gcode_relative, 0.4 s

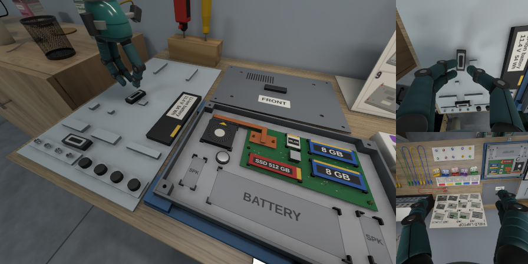R 397 -388 485, 0 0 -100, 0 100 0, 126, tips 0 -75 146, 12 74 147, -12 74 147. L 425 306 54, 0 0 -100, -16 -99 0, 17, tips 0 18 145, 12 -16 146, -12 -16 147. Base. Head 22 49. Camera 178 29 237, 61 24 -75, 37 -93 0

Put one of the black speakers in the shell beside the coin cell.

T2 G91 G1 X1.0 Y3.0 Z-3.0 A0.0 B0.0 C0.0 S18.3
